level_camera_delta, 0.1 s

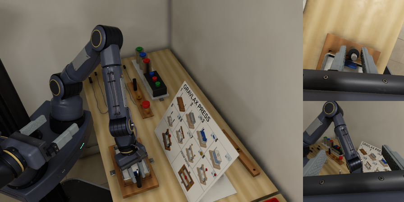R -264 496 476, 49 7 87, 86 -19 -47, 110. L -93 907 584, 21 93 -31, -83 0 -56, 28. Base. Camera 993, -3 67 74, 100 5 0

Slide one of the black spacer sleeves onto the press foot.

R500500500500500500500 L500499501500500500505 B500500500
